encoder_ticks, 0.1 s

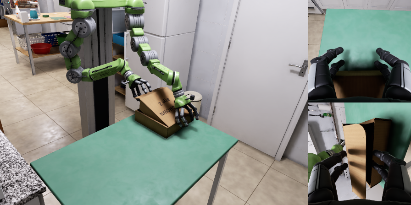R joints -40 -35 30 119 120 76 20, 470 -61 129, 88 -1 -47, -47 0 -88, 63, tips 18 -39 147, 18 40 146, -18 40 147, -18 -40 147. L joints -21 40 22 33 6 -72 134, 768 -12 70, 58 0 -82, 0 -100 0, 79, tips 19 48 147, 18 -48 147, -18 -48 147, -18 48 146. Torso joints 743. Base. Camera 1304 -947 747, -57 67 -48, 73 68 7
1596,1646,2386,3402,3409,2912,2272,63,18,-39,147,18,40,146,-18,40,147,-18,-40,147,1809,2501,2294,2418,2119,1231,3573,79,19,48,147,18,-48,147,-18,-48,147,-18,48,146,743,0,0,2048

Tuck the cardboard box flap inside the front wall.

1579,1639,2385,3408,3391,2920,2285,63,18,-39,147,18,39,147,-18,41,146,-18,-39,147,1807,2494,2299,2422,2120,1228,3574,80,19,48,147,18,-48,147,-18,-48,146,-18,48,146,743,0,0,2048
